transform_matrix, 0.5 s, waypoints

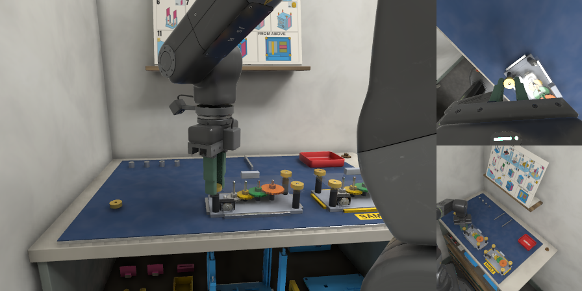R 300 273 871, 0 0 -100, 98 -22 0, 22. Base. Camera -165 143 1074, 94 25 -25, 26 -97 0
matrix: 0.221 0.975 0.001 0.300 0.975 -0.221 0.003 0.273 0.003 0.000 -1.000 0.871; gripper: 0.022
base: 0.000 0.000 0.000

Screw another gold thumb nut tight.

matrix: 0.217 0.976 0.000 0.301 0.976 -0.217 0.002 0.272 0.002 0.000 -1.000 0.872; gripper: 0.037
